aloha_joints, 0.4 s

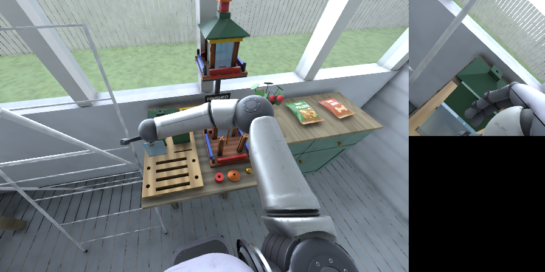R joints 103 14 66 91 -118 -58 99, 553 90 930, 1 17 -99, 100 -7 0, 16, tips 13 25 105, 20 54 105, 6 54 106, -8 34 55. Torso joints 773. Base. Head -15 51. Camera 125 -21 1441, 61 -17 -78, -27 -96 0
[1.803, 0.238, 1.152, 1.595, -2.051, -1.013, 1.727, 0.20, 0.013, 0.025, 0.105, 0.020, 0.054, 0.105, 0.006, 0.054, 0.106, -0.008, 0.034, 0.055, 0.773, 0.000, 0.000, 0.000, -0.269, 0.890]

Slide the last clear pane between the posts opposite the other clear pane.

[1.788, 0.233, 1.138, 1.588, -2.070, -1.000, 1.742, 0.18, 0.013, 0.027, 0.105, 0.020, 0.052, 0.105, 0.006, 0.051, 0.106, -0.008, 0.034, 0.055, 0.773, 0.000, 0.000, 0.000, -0.268, 0.890]
